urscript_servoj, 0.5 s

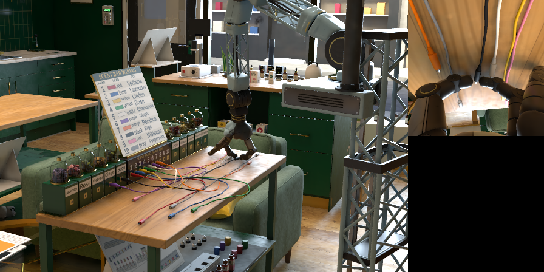R joints -4 60 -11 117 19 -3 -31, 613 -99 886, 11 -18 -98, 98 20 7, 11, tips 0 -18 158, 30 121 160, 0 16 160, -30 119 162. Torso joints 752. Base. Camera -1015 1937 1569, 65 -73 -22, -74 -67 2
servoj([-0.0693, 1.0403, -0.1846, 2.0422, 0.3261, -0.0482, -0.5419])
rq_move(236)
set_thumb([0.000, -0.018, 0.158])
set_index([0.030, 0.121, 0.160])
set_middle([0.000, 0.016, 0.160])
set_ring([-0.030, 0.119, 0.162])
set_torso([0.752])
set_base([0.000, 0.000, 0.0000])

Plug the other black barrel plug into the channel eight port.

servoj([-0.0720, 1.0373, -0.1788, 2.0617, 0.3268, -0.0649, -0.5377])
set_index([0.030, 0.126, 0.156])
set_ring([-0.030, 0.124, 0.157])
set_base([0.000, 0.000, -0.0001])
